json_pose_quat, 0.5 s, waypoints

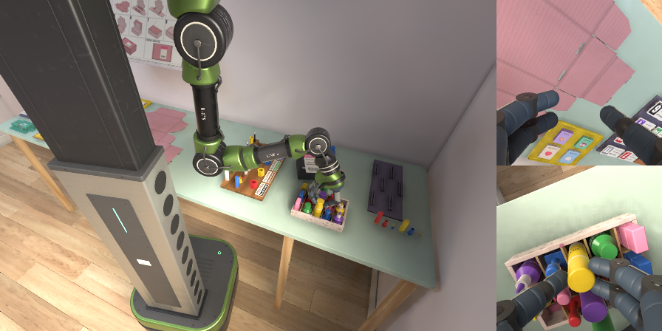R 74 -573 98, 3 6 -100, 48 87 7, 18, tips 0 -18 145, 12 17 146, -12 17 147. L 378 428 194, 17 23 -96, -28 94 17, 39, tips 0 29 145, 12 -27 146, -12 -27 146. Base. Camera -541 -443 792, 73 15 -67, 19 -98 -1
{"right": {"position": [0.074, -0.573, 0.098], "rotation": [0.007, 0.248, 0.968, 0.033], "gripper": 0.018, "thumb": [0.000, -0.018, 0.145], "index": [0.012, 0.017, 0.146], "middle": [-0.012, 0.017, 0.147]}, "left": {"position": [0.378, 0.428, 0.194], "rotation": [0.101, -0.133, 0.981, 0.101], "gripper": 0.039, "thumb": [0.000, 0.029, 0.145], "index": [0.012, -0.027, 0.146], "middle": [-0.012, -0.027, 0.146]}, "base": [0.000, 0.000, 0.000]}

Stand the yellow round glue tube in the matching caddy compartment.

{"right": {"gripper": 0.027, "thumb": [0.000, -0.023, 0.145], "index": [0.012, 0.022, 0.146], "middle": [-0.012, 0.021, 0.147]}, "left": {"index": [0.012, -0.028, 0.146], "middle": [-0.012, -0.028, 0.146]}}
